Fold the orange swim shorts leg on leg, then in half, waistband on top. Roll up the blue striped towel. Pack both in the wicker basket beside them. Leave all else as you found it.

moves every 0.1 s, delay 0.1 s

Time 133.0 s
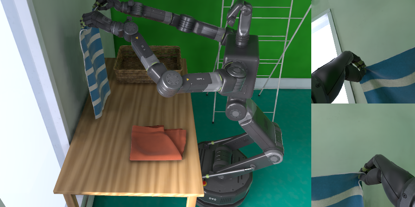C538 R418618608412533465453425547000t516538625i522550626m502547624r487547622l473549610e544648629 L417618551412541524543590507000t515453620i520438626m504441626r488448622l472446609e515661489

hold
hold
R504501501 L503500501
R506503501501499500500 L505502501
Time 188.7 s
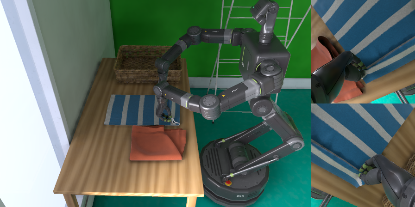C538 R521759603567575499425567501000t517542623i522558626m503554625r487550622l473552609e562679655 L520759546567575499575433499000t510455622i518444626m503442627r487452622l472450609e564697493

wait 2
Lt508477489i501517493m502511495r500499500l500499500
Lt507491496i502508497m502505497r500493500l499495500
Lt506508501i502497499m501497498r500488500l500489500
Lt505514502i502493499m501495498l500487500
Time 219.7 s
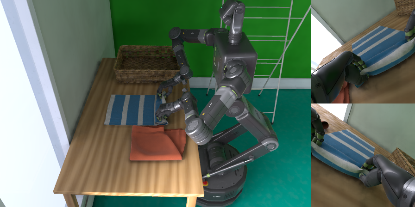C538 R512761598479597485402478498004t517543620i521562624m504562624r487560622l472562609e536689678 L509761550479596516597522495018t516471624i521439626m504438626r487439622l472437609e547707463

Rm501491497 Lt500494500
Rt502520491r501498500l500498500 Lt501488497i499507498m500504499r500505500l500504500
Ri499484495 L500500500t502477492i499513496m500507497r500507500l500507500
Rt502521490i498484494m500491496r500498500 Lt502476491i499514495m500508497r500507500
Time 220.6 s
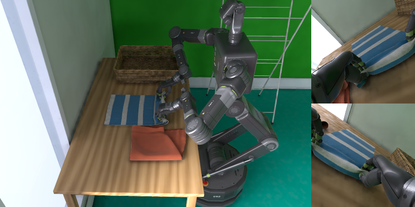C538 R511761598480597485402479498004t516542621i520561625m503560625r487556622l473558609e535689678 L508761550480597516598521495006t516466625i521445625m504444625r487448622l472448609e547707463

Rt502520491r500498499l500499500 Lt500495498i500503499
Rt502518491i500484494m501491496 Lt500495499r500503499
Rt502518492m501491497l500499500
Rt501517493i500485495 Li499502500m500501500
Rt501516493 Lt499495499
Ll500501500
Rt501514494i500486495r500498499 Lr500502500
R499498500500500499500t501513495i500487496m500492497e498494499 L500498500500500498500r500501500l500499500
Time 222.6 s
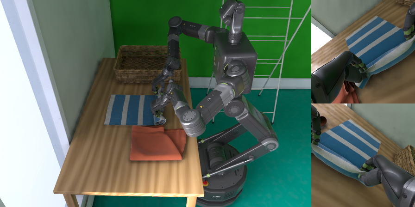C538 R504754598514598486401513496006t517539624i521560626m504559626r488554622l473554609e533671678 L503754550514598513599487492003t516466625i522449626m505449626r487453621l473451609e539695465

R487494500500499487500 L489494500500500487500
R487495501500499487500m500497499 L488495500500501487500i498519491
R487497501501499487500t499504499 L487497500499501488500
R487499500501499488500t499504499i500496499r500499500 L486499501499501488500
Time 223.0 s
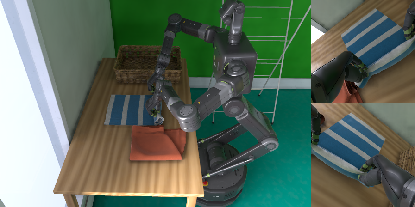C538 R499752598532594487405531495007t517537624i521560626m504558626r488553622l473554609e531666675 L499752550533594512594468492002t516466626i521450626m505449625r487453621l473451609e535691468

R486500500500500488500t499503499i500497499 L486501500499501488500
R487502501500500489500 L487501500500501489500
R487503501500499489500t499503499r500499500 L487502500500501489500
R487504500501499490500 L487504500499501490500
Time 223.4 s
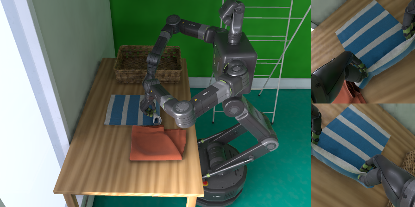C538 R494752599548587487412547494008t517535625i521559626m504558626r488552622l473554609e528667670 L493752550548587511587452491002t515466626i520449626m505449625r487453621l473451609e531691474

R487504500501499490500t498503499i500498499 L487505500499501491500
R488505500501499491500e492508483 L488505500499501491500
R489505501500499492500m500499500e493509485 L489505500499500492500
R491505500500499494500t499504499e494508486 L491504500499500494500
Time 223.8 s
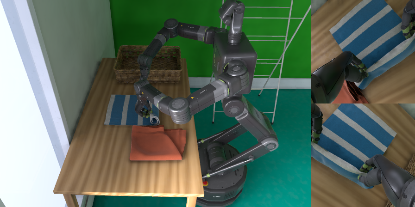C538 R489754599560579489420560493009t516534625i521559625m504557625r488552622l473554609e525671664 L488754550561579509579440490002t515466626i520449626m505450625r487453621l473451609e527691481

R492504500500500495500t499505499i500497500 L492504500499500495500
R495501500501500497500m500498499 L495501500499501496500
hold
R500499500500500500500l500499500 L501499500500500500500
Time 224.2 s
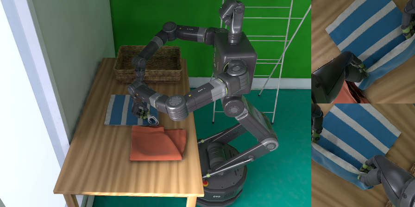C538 R485755599566574489425566493009t516535625i521559626m504557626r488552622l473554609e523674659 L485755550567574508575434491002t515466626i520450626m505450625r487453621l473451609e524692487

Rt499504499r500499500
Ri500498499
hold
hold
Rr500501500l499501500 L500500500
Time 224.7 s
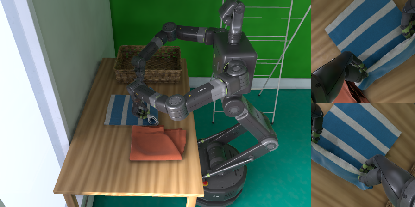C538 R485756599566574490425566493008t516534625i521558626m504557626r488551622l473553609e523674659 L485756550567574508574433490002t515466626i520450626m505450625r487453621l473451609e524692487

R500501500500500501500t499503500r500505500l500505500 L498501500500500501500
R500502501t499507498i500497499r500501500l499500500 L496501500500500502500
R499503501500500502500t500512496i499494498m500497498r500499500l500499500 L495502500
R499502500t501522492i499489496m500494497r500497500l500497500 L495502500500499502500
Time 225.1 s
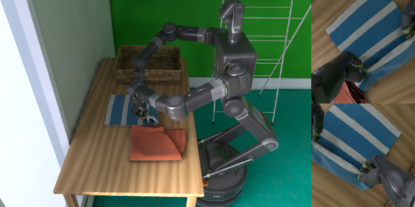C538 R485756599566575490425565493008t516535625i521559626m504557626r487554622l472555609e523674659 L483756550566575508575435490002t515466626i520450626m505450625r487453621l473451609e524693487

R499502500500501502500t502529487i499484494m501491496 L496502500i499519491
Rt502524490i499487495m501493497r500499500l500500499 L498501500500500501500t503467486i499515493m499507496r500499501l499498500
Rt500512496i500493498m500496499r500503500l500503500 Lt501481493i500505497m499500498r500494501l499495500
Rt499501500i500499500m499500500r500505500l500506500 Lt499494498i499495500m499494500r500490501l500490500
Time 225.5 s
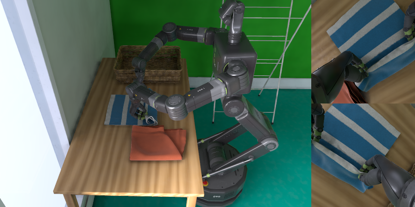C538 R484757599564576489423564494005t516538624i521557625m504557625r487552622l473553609e523675659 L481758550565576508576436491002t517466626i524450625m504449625r487452622l472450609e524693488

Rt499499500i500501500r500506499l500506500 Lt498498499i496490501m500494500r500491500l500492500
Rt499499500i500500499l500504500 Li498494499m500495500
R500499500t499501499i500499499m501499499r500502500 Lt499499499l500497500
Ri500498499
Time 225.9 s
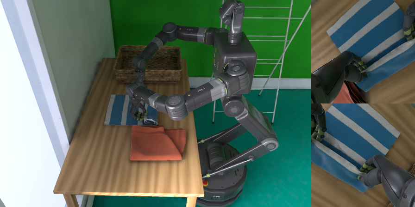C538 R484757599564576489423564494010t516534625i521559625m503558626r487558621l473560609e523675659 L481758550565576508576436491008t515465625i521441625m504441625r487442622l472442609e524693488

R501499500t499501499i500499500m501500500r500501500l500501500 Lt499501499r501498500l500497500
Rt498499499i500501500m501503500r500502500l500503500 L500498500t500503499i500499500m500499500r501497500l500496500
Rt498500499i499500500m500502500l500502500 Lt500503500l500497500
R500498500t498496499i500504499m500506499r500505500l500505500 Lt500505500i500496500m500496500r500496500l500496500
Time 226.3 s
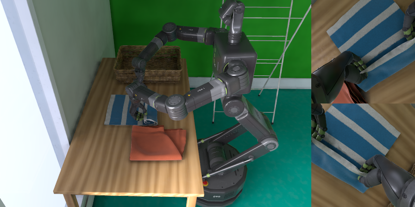C538 R484758599564576489423564494012t515533624i521560625m505560626r487560622l473562609e523675659 L481757550565576508576436491011t515466623i521440625m504440625r488440622l472438609e524693488

Ri500504499 Lt500504501l500497500
Rt500496500i500504500m500502500
Rt501497501i500503501m500502501r500503500l500503500 Lt501502500i500498500m500498500r500498500l500498500
Ri500503501r500503500l500503500 L500499500t501503500i500497500m500497500r500496500l500497500
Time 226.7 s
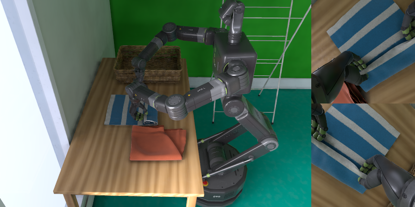C538 R484757599564576489423564494020t514529624i521564625m504564625r487564621l473566609e523675659 L481757550565576508576436491019t514470624i521437625m504437625r488437622l472434609e524693488

hold
R500499500i500501500
L501498500t500501500m500499500l500499500
R496497500500500501500t500499500m500501500 L496496500500500502500
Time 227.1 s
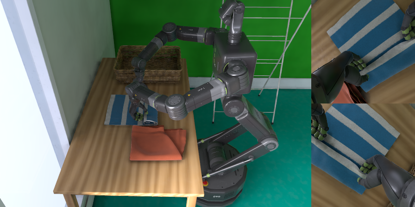C538 R484757599564576489423564494024t515527625i521566626m504566626r487567621l473569609e523675659 L481757550565576508576436491024t515473624i521434625m504434625r488433622l472432609e524693488

R489494500500500502500t501500500 L488493500500500503500t500501500i500499500m500499500r500499500l500498500
R486491500500500504500t500499500i500501500m500502500r500501500l500501500 L485491500500499504500m500499500
R488489500500501505500m499500500r501500500 L488490500500499505500t500502500i500498500m500498500r500498500l500498500e497492502
R494487500500501506500t500498500i500502500m500502500r500502500l500502500 L494488500500499506500e499491496
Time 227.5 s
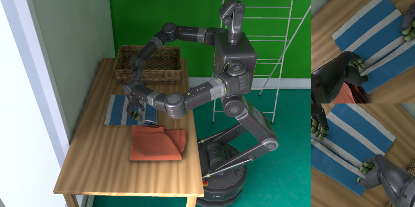C538 R479756599562578489421562494025t515527625i521567626m504567626r487567621l473569609e522674658 L477755550562578508578438491025t515473624i521433625m504433625r488432622l472430609e523692490

R499486501500501508500t500499500i500500499m500500499r500501500l499500500 L500486500501499508500t500502500m500498500l500499500e502492488
R504485501500501511500t500497500i500503500m500503500r500503500l500503500 L504484500501499511500t500502500i500498500m500498500r500498500l500498500
R506483500500501512500t500499500i500501500m500501500r500501500l500501500 L507483500501499512500
R508482500500501514500t500496500i500504500m500504500r500503500l500504500e509479516 L508483499501499514500t500503500i500497500m500498500r500497500l500497500
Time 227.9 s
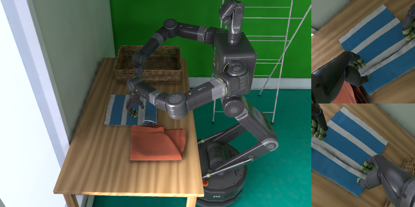C538 R478750599550586488414550495029t515525625i521569625m504569625r488570622l473571609e524670662 L475750551551586510586450492030t515476624i521431625m504430625r488430622l472428609e524688485

R509484500499501515500t500499500i500501500m500501500r500501500l500501500e510479516 L509484499501499515500t500502500r500499500l500498500
R510487500499501515500t500496500i500504500m500504500r500504500l500504500 L510487500501499515500t500503500i500497500m500497500r500497500l500497500
R511491500499501515500t500499500i500501500m500501500r500501500l500501500 L510491500501499515500m500498500r500499500l500499500
R512494500500501515500t500496500i500504500m500504500r500504500l500504500 L511495500501499515500t500504500i500497500m500496500r500497500l500497500
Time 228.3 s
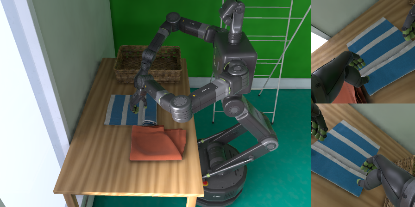C538 R481744599531594487405530496035t515522625i521572625m504572625r488573622l473574609e528661668 L478744550531594512595470493036t515478624i521428625m504428625r488427622l472425609e528685476

R512497500500501515500t500499500i500501500m500501500r500501500l500501500 L513497500501499515500t500502500i500499500m500499500r500499500l500499500
R514499500500501515500t500496500i500504500m500504500r500504500l500504500 L515499500501499515500t500504500i500497500m500497500r500496499l500496500
R517501500499501514500t500499500i500500501m500501500r500501500l499500500 L516500500501499514500t500501500i500498500m500499500r500498499l500498500
R518502500499501514500t500495500i500504500m500504500r500504500l500504500 L518502500500499513500t500504500i500496500m500496500r500496500l500496500
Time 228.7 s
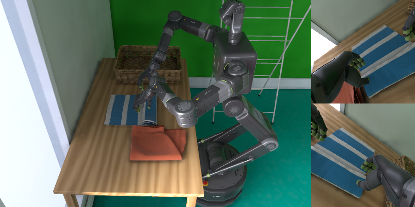C538 R485744599510599487400509497041t515519625i521575625m504575625r488576622l473577609e531661673 L482744550509599514599491494042t515482624i521425625m504425625r488424622l472422609e533687470

R518502500500501514500t500499500i500500499m500500499r499500500l500501500e503511507 L518502499500499513500t500501500i500499500m500499500r500499500l500499500
R518503500500500513500t501496500i500504500m500504500r500504500l500504500 L518504500501500513500t500504500i500497500m500497500r500497500l500497500
R517504499500500511500t501500500i500501500m500501500r500501500l500501500 L518505499501500512500t500501500i500499500m500499500r500499500l500499500e510510493
R516506500500500510500t500496500i500504501m500504501r501504500l500504500 L517506500501500510500t500503500i500497500m500497500r500497500l500497500
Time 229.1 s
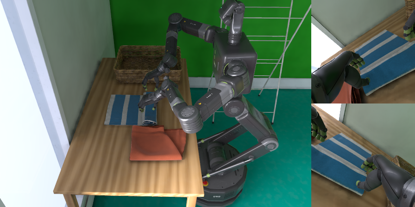C538 R492745599491599486401490498046t515516625i521578625m504578625r487578622l473580609e533666677 L489745550491598515599510495048t515485624i521422625m504422625r488421621l472419610e537692465

R516507500500500510500t500499500i500501500m500501500r500501500l500501500 L516506500500500509500t500501500i500499500m500499500r500499500l500499500
R514507500499500508500t500497500i500503500m500503500r500503500l500503500 L514506500500500508500t501503500i500497500m500497500r500497500l500498500
R513505500499500507500t500498500 L513505500501500507500r500498500
R509503500 L509504500501500504500
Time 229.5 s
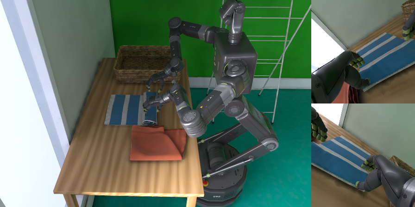C538 R497748598478596485403477498051t515514625i521580626m504580625r487581622l473583609e533673678 L494748550478596515597523495052t515487624i521420625m504419625r488419621l472417610e541696464

R505501500500500502500 L504501500500500502500
L501499500
hold
hold
R500499500
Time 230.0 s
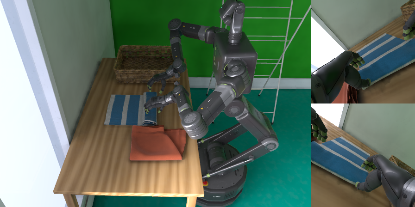C538 R498749598475596485403475498053t515513625i521581626m504581625r487582622l473584609e533676678 L496749550475596516597526495054t515488624i521419625m504418625r487418621l472417610e542698463

Rt500499500 Ll500499500
R500501500 L501501500
R500504500i500501500m500501500r500501500 L501504500r500499500
R500508500t500499500l500501500e498504496 L501507500t500501500i500499500m500499500
R500509500i500501500e498504497 L501509501
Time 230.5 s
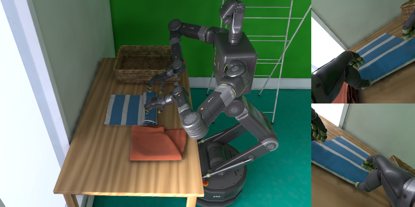C538 R498750598475596485403475498055t515512625i521581626m504582625r487582622l473584609e533676678 L496750550475596516597526495055t515488624i521419625m504418625r487418621l472416610e542699463

R499511500t500499500i500501500m500501500r500501500l500501500e498506496 L501511501r500499500l500499500
R499512499i500501500 L500512500
R499513499t500498500i500502500m500502500r500502500l500501500 L501513500t500502500i500498500m500498500r500498500l500498500
R499513500m500501500 L501513500t500501500i500499500m500499500r500499500l501500500
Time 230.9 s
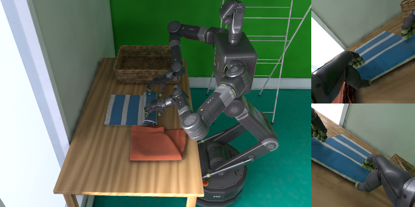C538 R497755598475596485403475498056t515511625i521583626m504583625r487583622l473585609e533679676 L496755550475596516597526495056t515489624i521418625m504418625r487417621l472414609e543701464

R499512500m500501500l500501500 L501512500t500502500i500498500m500498500r500499500l500499500e500504503
R499511500t500499500i500501500m500501500r500501500l500501500 L501511500t500501500i500500501m501500500
R499509500 L500509501t500502500i500499500m501499500r500499500l500499500
R499507500t500500499i500499500m500499500r500499500l500499500 L501508501t500498500i500502500m500501500r500501500
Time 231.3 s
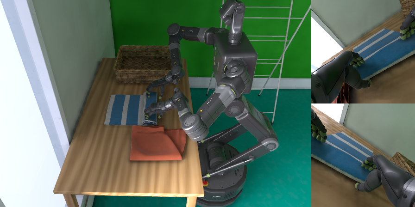C538 R497760598475596485403475498060t515510625i521584626m504584625r487585622l473587609e532683675 L496760550475596516597526495059t515490624i521416625m504416625r487416621l472413609e543703465

R499504500t500503500i500498500r500494500l500494500 L500504500t500496500r500506500l500506500
R498500500t501500500i499500500m500499500r500498500l500496500 L499500500t500499500i500501500r500502500l500505500
R498498500500500499500t500504500i500496500m500496500r500496500l500497500 L497499500500500499500t500499500i500501500m500501500r500504500
R497498500t500509500i500496500m500498500r500496500l500497500 L497498500t500489499i500506500m500503500r500504500l500503500
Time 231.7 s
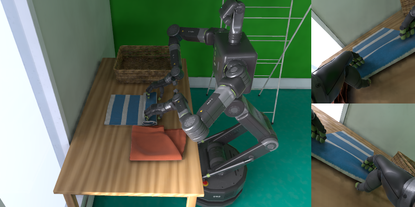C538 R496762598475596485403475498057t515511624i521583626m504583625r487582622l473582609e532684675 L495762551476596516597526495056t515488624i521417625m504417625r487418621l472418610e543704465

R497499500t499500500i501500500m500499500r500499500l499500500e497495497 L497498500t500497500i500504500m500503500r500503500l500502500
R497498500t500503500i500496500m500495500r500496500l500496500e497495497 L497498500500500499500t500496500i500505500m500505500r500504500l500504500
R497498500500500499500t500504500i500495500r500495500l500495500e499496499 L497498500t500497500i500505500m500505500r500505500l500503500
R498498500t500504500m500495500 L498498500m500505500r500505500l500503500
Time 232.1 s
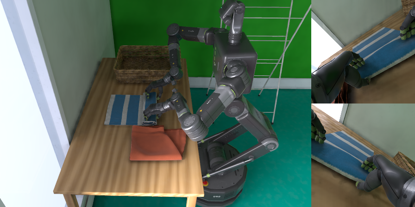C538 R494762598476596485403476498049t515515624i521579626m504579625r487578622l472579609e531682674 L493762550477596516597524495046t515483624i521423625m504422625r487423621l472421610e543704465

R498498500t500504500i500494500m500495500r500495500l500495500 L498498500t500497500i500505500m500505500r500505500l500504500
R498498500t500504500i500494500m500495500r500495500l500495500 L498499500500500499500t500497500i500504500m500505500r500504500
R497498500500500499500t500504500i500494500m500495500r500495500l500495500 L497498500i500504500m500505500r500505500l500504500
R497498500t500504500i500494500m500495500r500495500l500495500 L497498500500500499500t500496500i500504500m500505500r500505500l500504500
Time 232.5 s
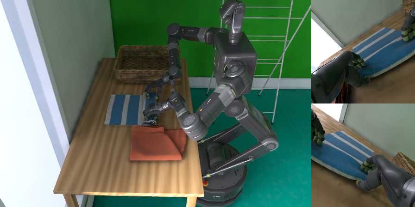C538 R493761598477596485403477499036t515520625i521571626m504572625r487571622l473573609e532682674 L492761550478596516597523495036t515479624i521428625m504428625r488429621l472426610e542703465

R497498500t500505500i500494500m500495500r500495500l500495500 L497498500i500504500m500505500r500505500l500504500
R498498501t500506500i500495500m500495500r500495500l500496500 L498498500t500496500i500504500m500505500r500505500l500505500
R498498501500500499500i500495500m500495500r500495500l500495500 L498498500500500499500t499491500i500504500m500505500r500505500l500505500
R497498500t500505500i500495500m500495500r500495500l500496500 L497498500t499495500i500505500m500505500r500505500l500505500
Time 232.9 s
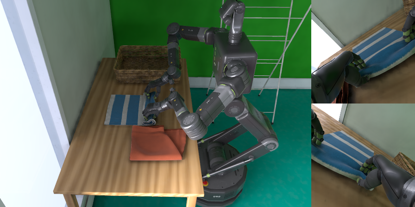C538 R492761598478596485403477498026t515525625i521565626m504567625r487566622l473567609e531681674 L491761550479596516597523495029t516476624i521433625m504432625r488434622l472430610e542702466

R497498500t500506500i500495500m500495500r500495500l500495500 L497498500t499492500i500505500m500505500r500505500l500506500
R498498500i500495500m500495500r500495500l500496500 L498499500t500497500i500505500m500506500r500505500l500506500
R498498500501500499500t499506500i500495500m500495500r500495500l500495500 L498499500500500499500t500496500i500505500m500506500r500505500l500506500
R497498500t499507500m500495500 L498498500t500496500i500505500m500506500
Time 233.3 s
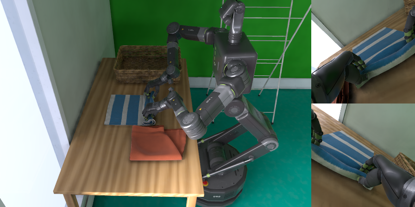C538 R490760598479597485402479498015t516530625i521560626m504560626r487559622l473561609e531680674 L490760551480597516598521495016t515469624i521439626m504439626r487440622l472438610e541702466

Rt500506499i500496499m500498500r500497500 L498498500t500495500i500505500
Rt502517494i499488496m500495498r500493500l500493500 Lt500494500m500503499
Rt503527490i498483494m500492497r500493500l500493500 Lt501489497i500506498m500505498r500505500l500504500
Rt503523492i499485495m500493498 Lt502477492i499512496m500509497r500507500l500507500
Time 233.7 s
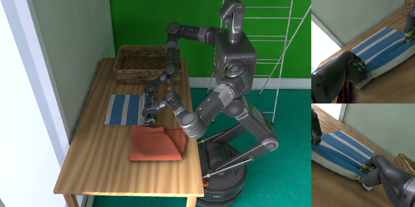C538 R490760598480597486402479498008t514534624i521558626m504557625r487553622l472555610e531679674 L489760551480597516598521495011t515468625i521442626m504442626r488443622l472441610e541701466

Rt504518494m501495498 Lt502474490i499514495m501510496
Rt504516495i500489496 Lt502480493i499512496m501508497
Rt503513496i499491497m501496498l500499500 Lt501483494i500510496r500503499l501502499
Rt502509497i499493497m500497498 Lt501486495i500508497m500506497
Rt502507498i499493498m500497499 Lt501489497i500506498m500505498l500501500
Rt502506499i499494498r500497499 Lt500491497i499505498
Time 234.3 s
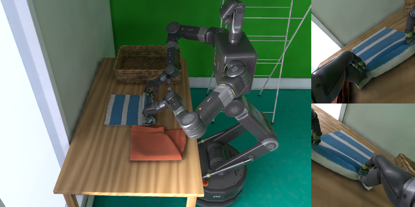C538 R490760598480597486402479498007t514535624i522556626m504557626r487551623l473551609e531679674 L489760551480597516598521495007t516466625i522444626m504444626r487449622l473449609e541701466

Lt500491498i499505499
Rt502506499m500498499 Lt500492498i499504499m500504499
Lt500493498
Rt502505499i499495499 Lr500502500
Lt500493499
Rt502507498i499494498m500497499 Lt500491498i500505498
Rt503518494i499489496m500495498l500499500 L501499500t501481494i500510496m501506497
R500498501499499499500t504529489i498483493m500492497 L500498500499500499500t503470488i499516494m501510495r501502499l500501500
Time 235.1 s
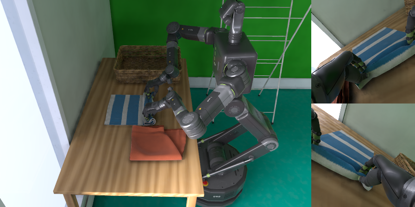C538 R490760598480597486402479498007t514534625i521556627m504556626r487549622l473551609e531679674 L489760551480597516598521495009t515468625i521444626m504445626r487450622l472449609e541701466

Rt505535484i498480491m501490495 L499498500t504464483i498519492m501512494
R499497501500500498500i499480491 L498497500500501498500
R498495501500500497500r501498499 L498496499500501497500
R497493500500500496500 L497493499499500496500
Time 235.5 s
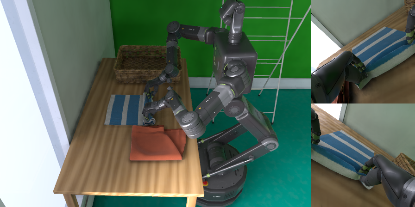C538 R489760598482597485402481498004t514536624i522554626m505556626r487550622l473550609e531678674 L488760551482597515598519494005t514465625i516445625m504445626r487451622l472450609e540701466

R497493501501500494500t506533484i499479491 L497492499499500494500e493488501
R496491501501499493500 L496491499499500493500t505465484i503519492e492486501
R495490501500499492500m500490495r500497499e498480498 L494491499499500492500r500502500l500501500
R494490501500499491500t505534484l500499500 L494490500500500491500
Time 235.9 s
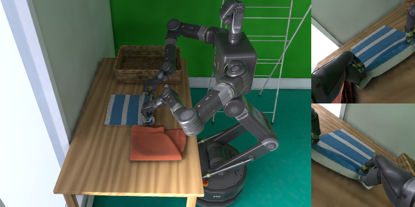C538 R488757598490598486401489497003t514536625i522554626m505556625r487550622l473550609e531674674 L487757550490598514599511493005t515465625i517445625m504445626r488451622l472450609e538696467

R493490500501499490500 L493490500500501490500m501512495
R492491501501500490500 L492490500499501490500
R490491501500500489500e498486495 L490490500499500489500
R490491501500500488500m500490496e498492495 L489491500499500489500t503464483
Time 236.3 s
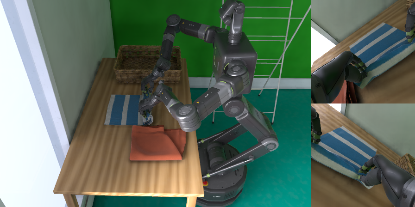C538 R485754599503599486400503496003t514536625i522553626m505556625r487550622l473549609e529666672 L484754550504599513600497492005t517465625i520445626m505446626r487452622l472451609e535691468

R488491501500499488500e497494494 L488492500499500488500
R487492501501499488500e495493490 L488492500499501488500i499519492m500511494
R486493501501500488500e494494488 L486493499500500488500
R486494500500500488500e493496486 L485494499500500488500
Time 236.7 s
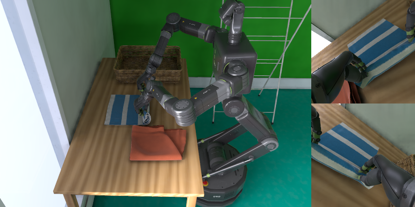C538 R481751599520597486402520496003t514536625i523553626m505555625r487549622l473549609e528663669 L480751550521597512598480492004t517466625i521446626m505447626r487452622l472451609e530687473

R486498500500499488500 L485497500499501488500
R484498501500499489500 L484498500499501489500m500511495
R484501501500499489500 L484501500500501489500
R484503501500499489500 L484503500499501490500
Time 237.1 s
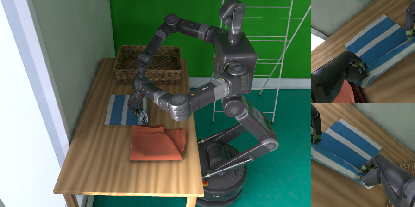C538 R475750599535593487406534495003t514536625i522553626m505554625r487549622l473549609e525663664 L475750550535593511593465492004t518466625i523447626m505447626r487453622l472451609e526685479

R485506500501499490500 L484505500499501491500
R485506500501499491500 L485506500499500491500
R486507500501500492500 L486507500499500492500
R487507501501500493500 L487507500499501493500
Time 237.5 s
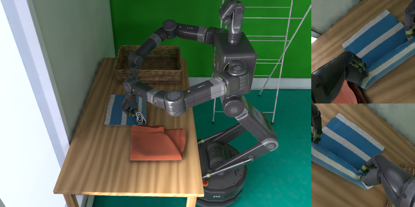C538 R468752599550586488414550494003t514536625i522553626m504554625r487549622l473549609e521670656 L467752550550586510586450491004t517466625i523447626m504448626r487453622l472451609e522687489

R488506501501499494500 L488506500499501494500
R490505501500499495500 L491505500499500495500
R495503500 L495503500499500497500
L499501500500500499500
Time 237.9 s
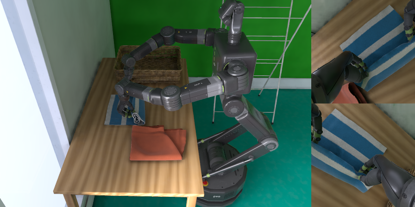C538 R463755599558580489419558494003t514536625i522552626m504554625r487549622l473549609e519677646 L462755551558581509581442491004t517466625i523448625m504448626r487453622l472451609e519688500

hold
L502498499
hold
hold
